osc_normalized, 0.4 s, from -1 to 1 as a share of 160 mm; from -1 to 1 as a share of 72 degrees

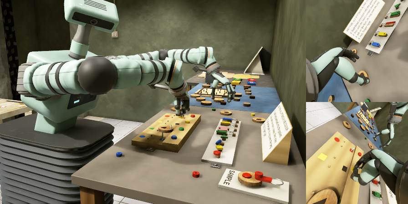R 541 44 849, 1 0 -100, 25 97 0, 0, tips 15 31 90, 16 44 92, 5 37 58. L 652 278 879, -1 -1 -100, -95 31 1, 61, tips 13 -3 104, 20 -77 106, 5 -76 105. Base. Camera 776 -846 1118, -36 91 -23, 93 37 1

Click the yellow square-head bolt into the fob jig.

[-0.070, 0.029, -0.116, -0.003, 0.003, 0.094, 1.00, 0.000, 0.000, 0.000, 0.000, 0.000, 0.000, 0.000, 0.000, 0.000, 0.104, 0.215, -0.223, 0.001, -0.002, 0.229, -0.53, 0.000, 0.000, 0.000, 0.000, 0.000, 0.000, 0.000, 0.000, 0.000, 0.000, 0.000, 0.000]
